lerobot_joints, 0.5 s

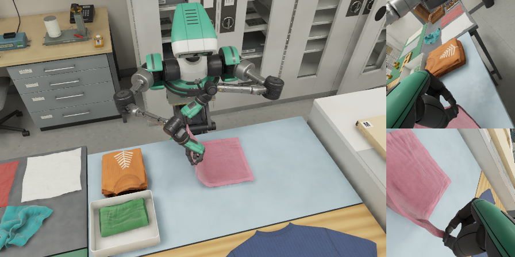R joints 108 34 -83 76 106 -70 -56, 629 -89 977, 29 -12 -95, 0 99 -12, 0, tips 15 40 123, 16 55 124, 7 45 64, -10 42 57, -22 41 52. L joints 103 34 -77 124 85 -62 19, 373 -80 977, 2 -7 -100, -28 96 -7, 0, tips 15 -40 123, 16 -55 124, 7 -45 63, -10 -43 56, -22 -42 51. Torso joints 176. Base. Camera 1487 -235 2077, -69 12 -71, 17 99 -1
{"right_j1.pos": 108.1, "right_j2.pos": 34.2, "right_j3.pos": -83.2, "right_j4.pos": 75.6, "right_j5.pos": 105.7, "right_j6.pos": -69.9, "right_j7.pos": -55.8, "right_grip.pos": 0, "right_thumb_x.pos": 15.3, "right_thumb_y.pos": 40.0, "right_thumb_z.pos": 123.0, "right_index_x.pos": 16.4, "right_index_y.pos": 55.4, "right_index_z.pos": 124.0, "right_middle_x.pos": 6.5, "right_middle_y.pos": 44.9, "right_middle_z.pos": 64.3, "right_ring_x.pos": -9.9, "right_ring_y.pos": 42.3, "right_ring_z.pos": 57.1, "right_little_x.pos": -22.1, "right_little_y.pos": 40.9, "right_little_z.pos": 52.1, "left_j1.pos": 103.2, "left_j2.pos": 33.8, "left_j3.pos": -76.9, "left_j4.pos": 123.7, "left_j5.pos": 85.5, "left_j6.pos": -61.6, "left_j7.pos": 19.3, "left_grip.pos": 0, "left_thumb_x.pos": 15.2, "left_thumb_y.pos": -39.8, "left_thumb_z.pos": 122.9, "left_index_x.pos": 16.4, "left_index_y.pos": -54.6, "left_index_z.pos": 123.9, "left_middle_x.pos": 6.7, "left_middle_y.pos": -44.9, "left_middle_z.pos": 62.5, "left_ring_x.pos": -10.0, "left_ring_y.pos": -42.9, "left_ring_z.pos": 55.9, "left_little_x.pos": -21.7, "left_little_y.pos": -41.5, "left_little_z.pos": 51.1, "t1.pos": 175.9, "forward.pos": 0.0, "left.pos": 0.0, "turn_left.pos": 0.0}

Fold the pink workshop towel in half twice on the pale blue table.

{"right_j1.pos": 108.3, "right_j2.pos": 31.6, "right_j3.pos": -83.4, "right_j4.pos": 75.0, "right_j5.pos": 104.7, "right_j6.pos": -69.3, "right_j7.pos": -53.8, "right_grip.pos": 0, "right_thumb_x.pos": 16.1, "right_thumb_y.pos": 42.8, "right_thumb_z.pos": 122.1, "right_index_x.pos": 17.3, "right_index_y.pos": 52.7, "right_index_z.pos": 123.1, "right_middle_x.pos": 6.5, "right_middle_y.pos": 44.9, "right_middle_z.pos": 64.5, "right_ring_x.pos": -9.9, "right_ring_y.pos": 42.3, "right_ring_z.pos": 57.0, "right_little_x.pos": -21.4, "right_little_y.pos": 41.7, "right_little_z.pos": 51.6, "left_j1.pos": 103.4, "left_j2.pos": 37.9, "left_j3.pos": -76.3, "left_j4.pos": 125.6, "left_j5.pos": 88.1, "left_j6.pos": -61.1, "left_j7.pos": 17.2, "left_grip.pos": 0, "left_thumb_x.pos": 16.6, "left_thumb_y.pos": -52.8, "left_thumb_z.pos": 117.9, "left_index_x.pos": 18.4, "left_index_y.pos": -42.7, "left_index_z.pos": 119.0, "left_middle_x.pos": 6.6, "left_middle_y.pos": -44.9, "left_middle_z.pos": 62.4, "left_ring_x.pos": -10.2, "left_ring_y.pos": -43.2, "left_ring_z.pos": 55.7, "left_little_x.pos": -21.0, "left_little_y.pos": -40.7, "left_little_z.pos": 51.9, "t1.pos": 176.0, "forward.pos": 0.1, "left.pos": -0.1, "turn_left.pos": 0.0}
